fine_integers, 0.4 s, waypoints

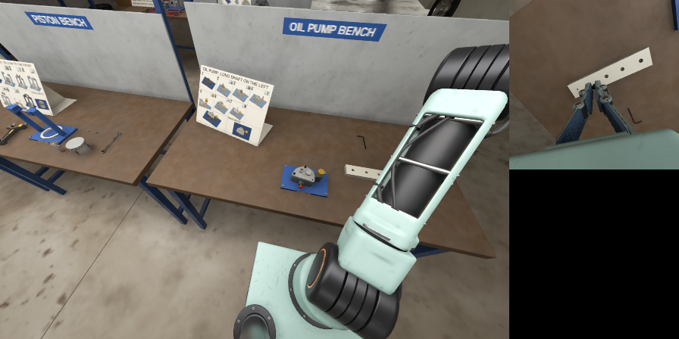R 517 -348 135, 1 -1 -100, 19 98 -1, 8. Base. Camera -10 151 672, 56 13 -82, 22 -98 0
51716,-34812,13539,2976,31166,-105,755,0,0,0

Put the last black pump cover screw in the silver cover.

48956,-25732,14472,-9962,29840,-54,0,-1,1,0
